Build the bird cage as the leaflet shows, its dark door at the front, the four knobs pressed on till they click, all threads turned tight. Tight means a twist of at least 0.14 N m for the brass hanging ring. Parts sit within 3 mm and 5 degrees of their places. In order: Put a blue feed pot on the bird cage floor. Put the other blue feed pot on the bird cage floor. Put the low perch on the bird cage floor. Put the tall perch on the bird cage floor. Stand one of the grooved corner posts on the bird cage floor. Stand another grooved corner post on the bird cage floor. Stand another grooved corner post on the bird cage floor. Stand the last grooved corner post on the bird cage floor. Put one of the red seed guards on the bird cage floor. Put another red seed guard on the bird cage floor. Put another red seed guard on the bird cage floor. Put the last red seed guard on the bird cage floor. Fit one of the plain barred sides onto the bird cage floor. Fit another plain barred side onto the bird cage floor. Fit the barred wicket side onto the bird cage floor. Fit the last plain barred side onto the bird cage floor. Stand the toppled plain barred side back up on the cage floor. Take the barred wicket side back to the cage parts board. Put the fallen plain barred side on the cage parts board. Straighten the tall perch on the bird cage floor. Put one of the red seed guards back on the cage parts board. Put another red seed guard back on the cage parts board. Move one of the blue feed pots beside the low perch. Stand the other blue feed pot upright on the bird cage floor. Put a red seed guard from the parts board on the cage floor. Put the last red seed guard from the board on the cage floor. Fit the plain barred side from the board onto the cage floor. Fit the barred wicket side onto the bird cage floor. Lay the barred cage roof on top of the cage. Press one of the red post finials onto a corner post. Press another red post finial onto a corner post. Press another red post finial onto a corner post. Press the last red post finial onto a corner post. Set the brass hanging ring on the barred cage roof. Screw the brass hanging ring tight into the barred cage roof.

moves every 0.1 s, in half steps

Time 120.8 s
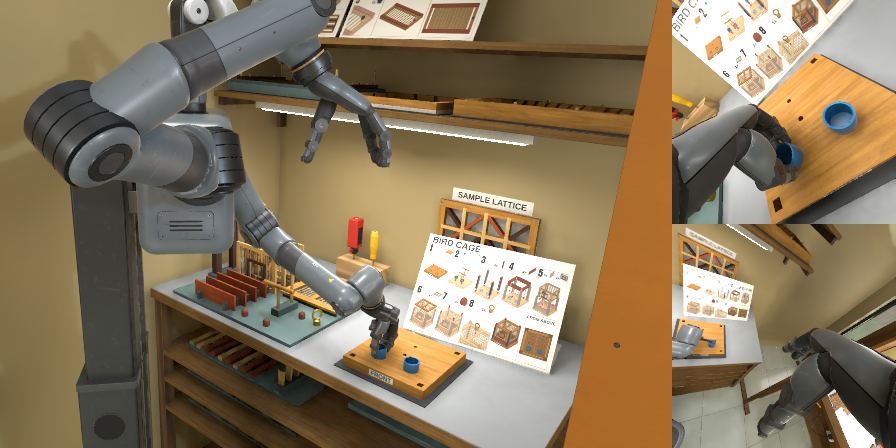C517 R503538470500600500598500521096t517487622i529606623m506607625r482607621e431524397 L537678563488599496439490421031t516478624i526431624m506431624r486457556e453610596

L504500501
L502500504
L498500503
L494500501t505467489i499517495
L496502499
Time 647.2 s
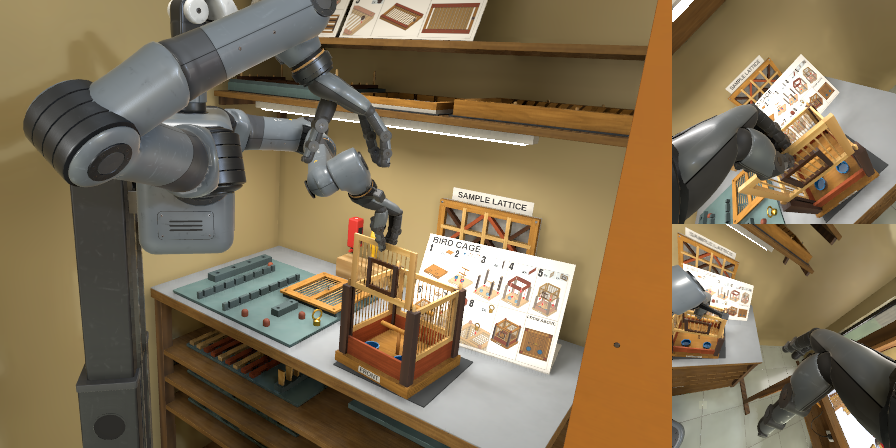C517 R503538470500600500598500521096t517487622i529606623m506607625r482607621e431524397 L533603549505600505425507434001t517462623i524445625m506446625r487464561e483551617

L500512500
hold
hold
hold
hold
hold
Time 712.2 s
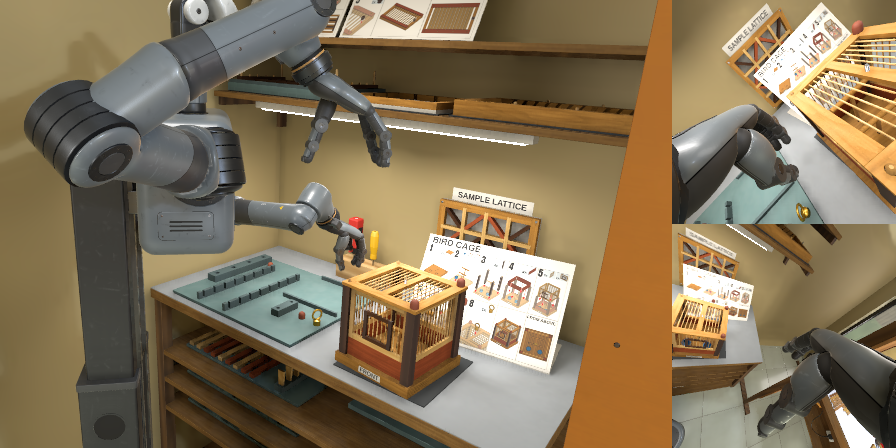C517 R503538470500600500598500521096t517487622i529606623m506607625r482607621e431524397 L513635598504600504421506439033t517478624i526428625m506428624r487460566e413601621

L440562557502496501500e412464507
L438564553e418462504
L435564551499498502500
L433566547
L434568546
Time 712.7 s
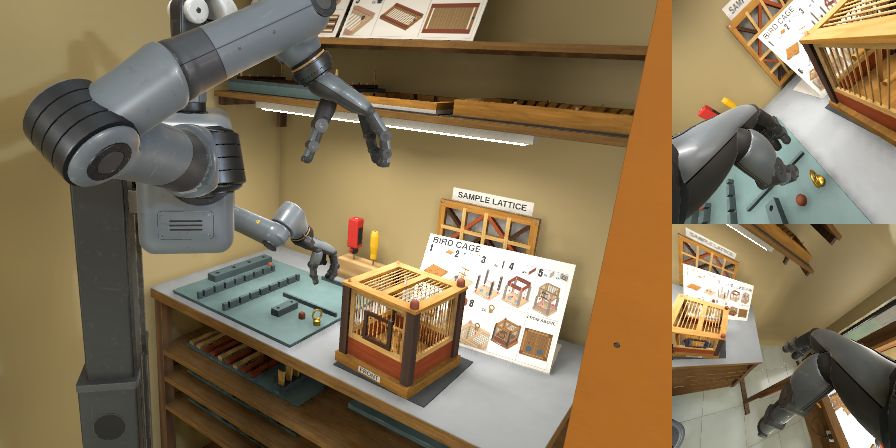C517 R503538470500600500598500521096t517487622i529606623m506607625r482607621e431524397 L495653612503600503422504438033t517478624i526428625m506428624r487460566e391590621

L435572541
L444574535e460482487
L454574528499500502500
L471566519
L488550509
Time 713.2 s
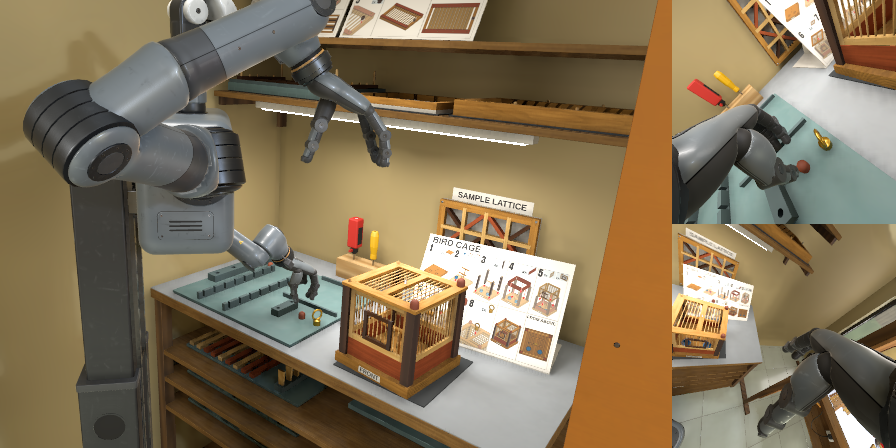C517 R503538470500600500598500521096t517487622i529606623m506607625r482607621e431524397 L483672619502600503422503438033t517478624i526428625m506428624r487460566e381587617

L497530500
L501512498
hold
hold
hold
hold
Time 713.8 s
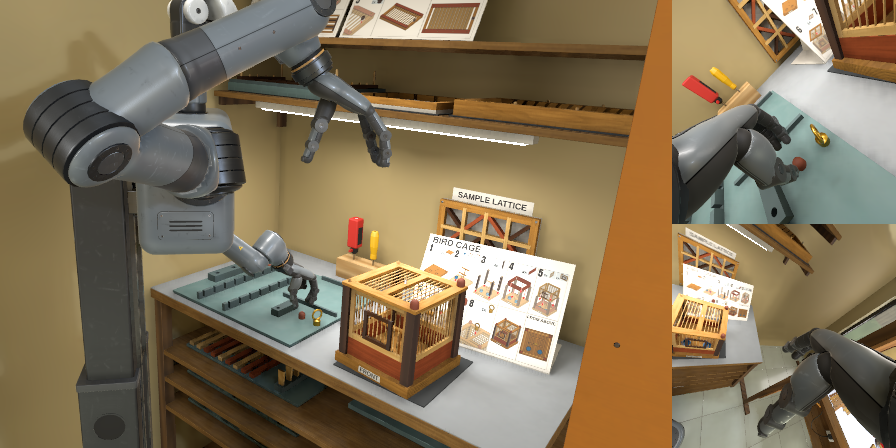C517 R503538470500600500598500521096t517487622i529606623m506607625r482607621e431524397 L483674619502600503422503438033t517478624i526428625m506428624r487460566e381589616

L500518500
L499538502
L500542500498500499500
L500534500
L500520500
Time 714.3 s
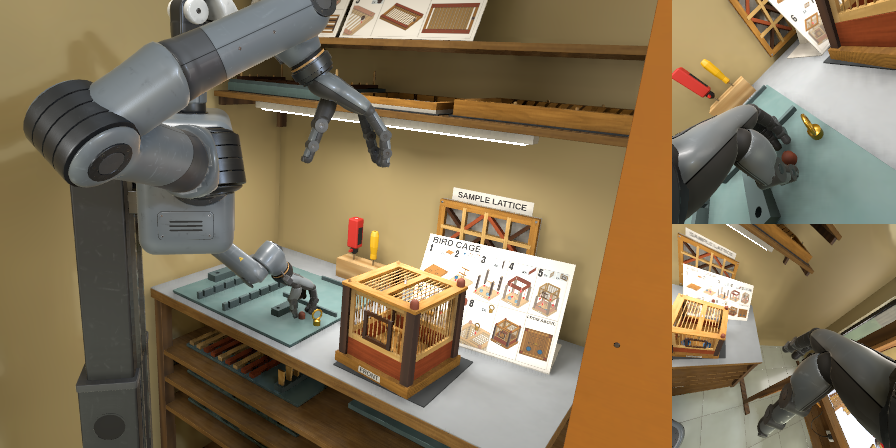C517 R503538469500600500598500521096t517487622i529606623m506607625r482607621e431524397 L483683619502600502422503438033t517478624i526428625m506428624r487460566e383594612

hold
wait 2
Lt500494500i499506500m500505500
hold
Li499507500m500505500
Lt500495500i499507500m500505500
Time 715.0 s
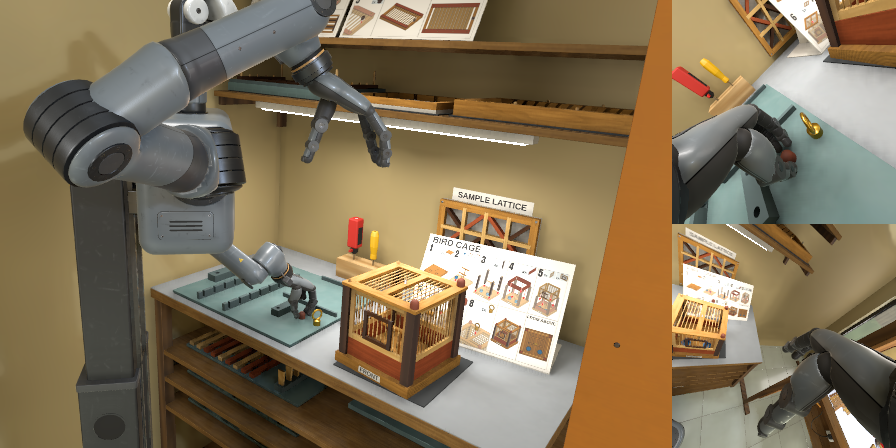C517 R503538469500600500598500521096t517487622i529606623m506607625r482607621e431524397 L483683619502600502422503438023t517473624i525434625m506433624r487460566e383594612

Lt500495500i499507500m500505500
Lt500495500i499507499m500505500
Lt500500499i500502499m500505500
Lm500505500
Lt501495499i500503499m500501500
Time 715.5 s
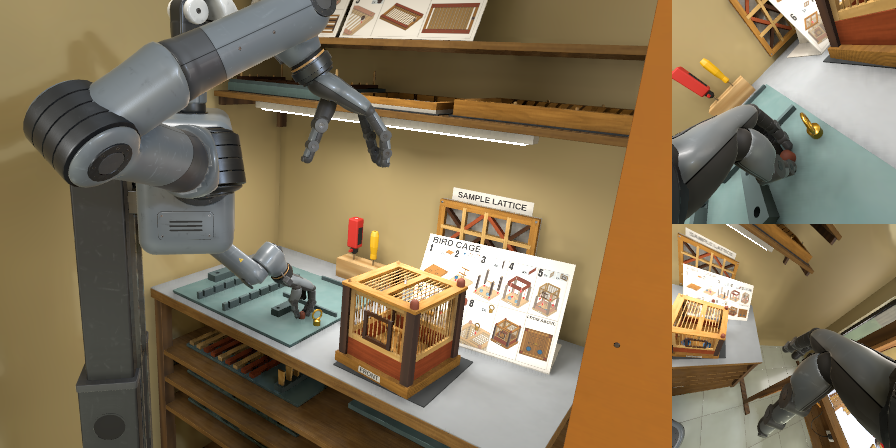C517 R503538469500600500598500521096t517487622i529606623m506607625r482607621e431524397 L483683619502600502422503438015t516471624i525439625m506440625r487460566e383594612

Lt501488498i500506499m500501499r500500499
Lt502485497i499507499m500503498r500500497
Li499507498
Li499508498m500505498r500500497
Li499508497r500500497
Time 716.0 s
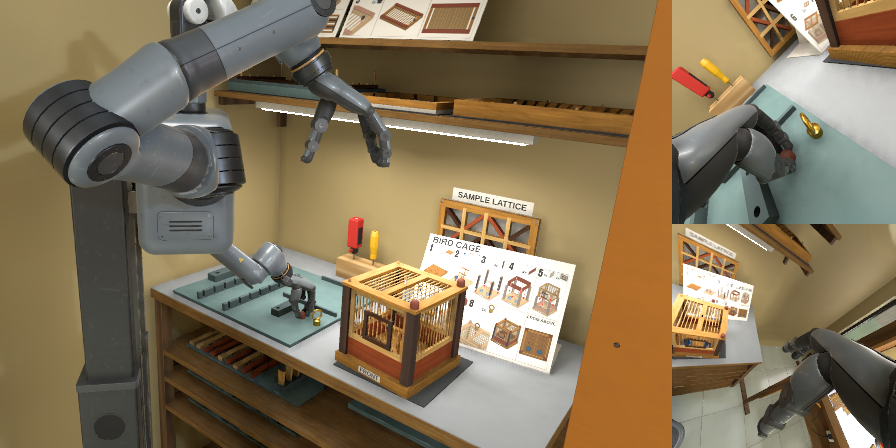C517 R503538469500600500598500521096t517487622i529606623m506607625r482607621e431524397 L483683619503600502422503438012t516468624i525440625m506439625r487460563e383594612

hold
Lr500500497
hold
L500490500r500499497
L500470500e495482514
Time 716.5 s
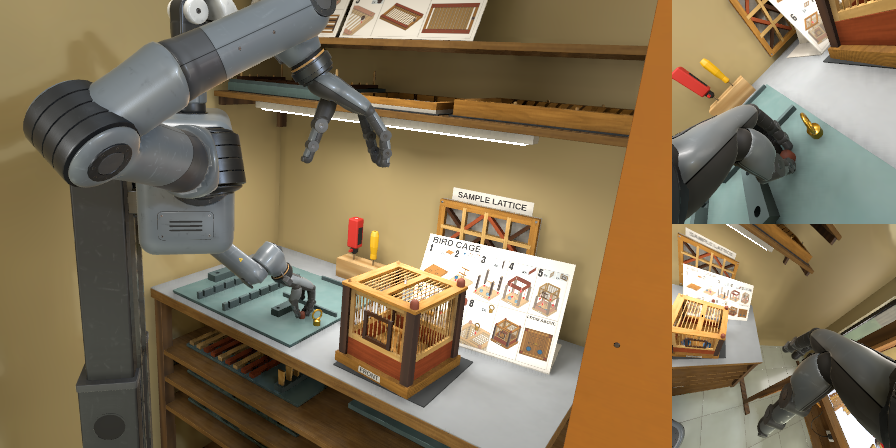C517 R503538469500600500598500521096t517487622i529606623m506607625r482607621e431524397 L483682619502600502422503438012t516468624i525440625m506439625r487459559e383594612

L506448492502498497500e494478515
L516430479505496496500r500499498
L526424465508494493500
L537428450508494489500t502485495i499509497m500506497r500499499
L544432441511492488500t502484495
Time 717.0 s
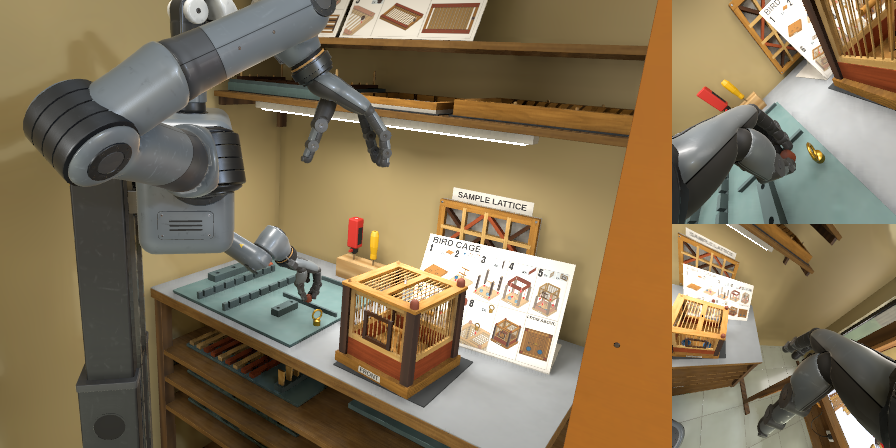C517 R503538470500600500598500521096t517487622i529606623m506607625r482607621e431524397 L488664612508599507425511435012t516468624i525440625m506439624r487458556e382593612

L545434439511490488500t502483495i499510497m500507497
L545432439510492490500t502484495e536546475
L546430442508492493500e547544480
L547430447502494497500e558546479
L550430450499496502500e571548478
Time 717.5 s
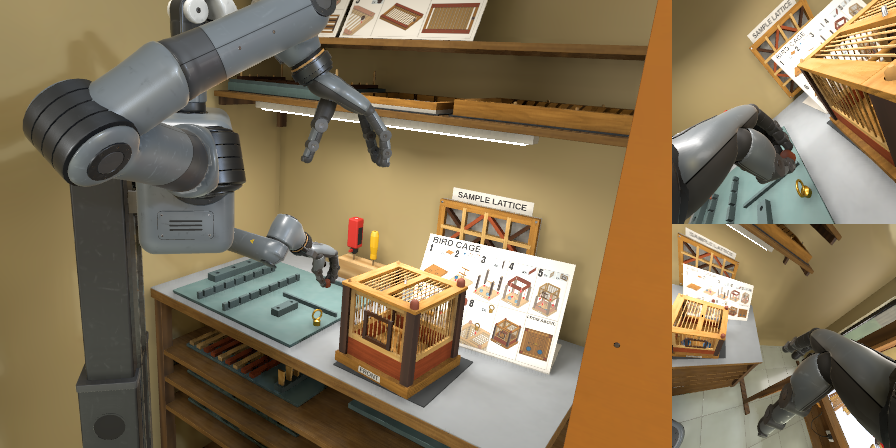C517 R503538469500600500598500521096t517487622i529606623m506607625r482607621e431524397 L501645596515598516431522431011t516468624i525440625m506440624r486458557e393605605

L550430450496498505500e582546476
L549430444492502507500e589540474
L541436435491506508500
L530440425490510510500
L520450423489512512500
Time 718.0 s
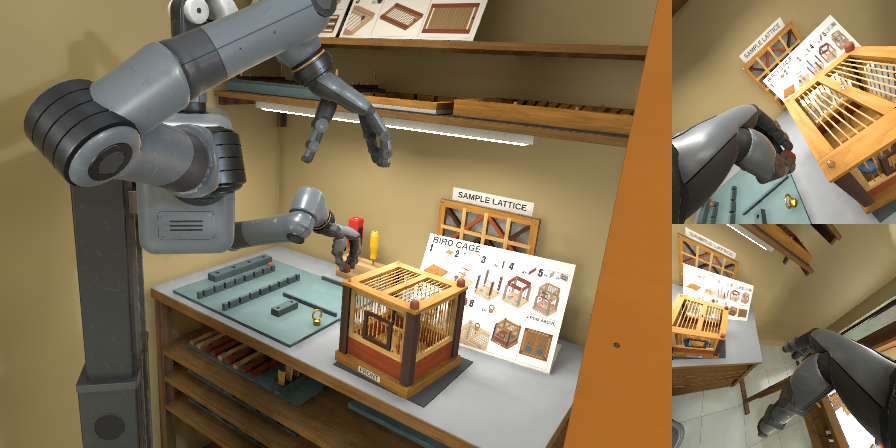C517 R503538470500600500598500521096t517487622i529606623m506607625r482607621e431524397 L513627579509599509428513432011t516468624i525440625m506440624r486458557e416616597

L510462426489514512500
L506482442491512508500
L503506465495506506500
L501514486498502503500e503500500
L500508497
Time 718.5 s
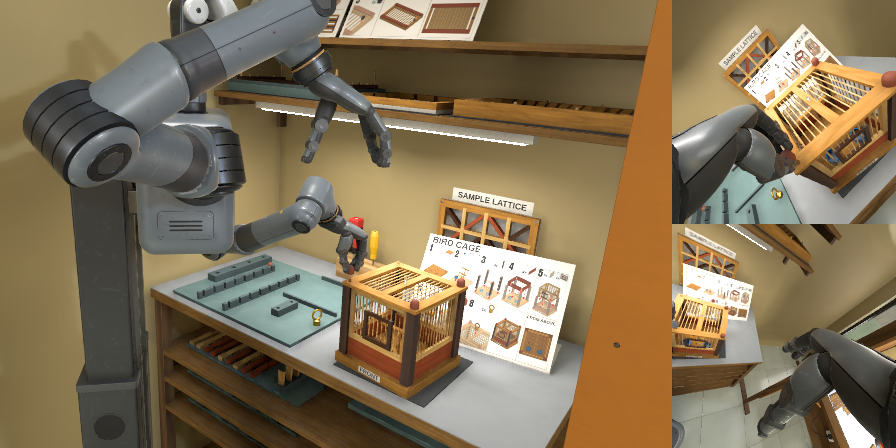C517 R503538469500600500598500521096t517487622i529606623m506607625r482607621e431524397 L514623566502600503422504437011t516468624i525440625m506440624r486458557e426618591

hold
hold
hold
hold
L500506500
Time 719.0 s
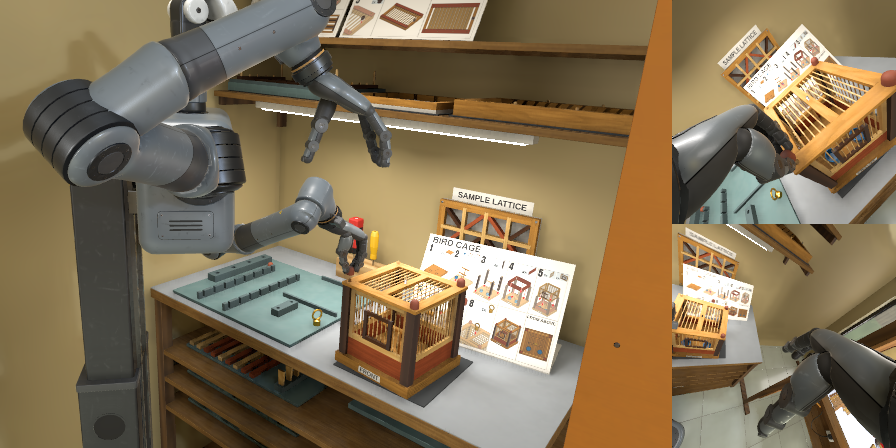C517 R503538469500600500598500521096t517487622i529606623m506607625r482607621e431524397 L514624566503600502422503437011t516468624i525440625m506440624r486458557e425618591

L500512500
L500512500
L500510500
L500512500
L500512500
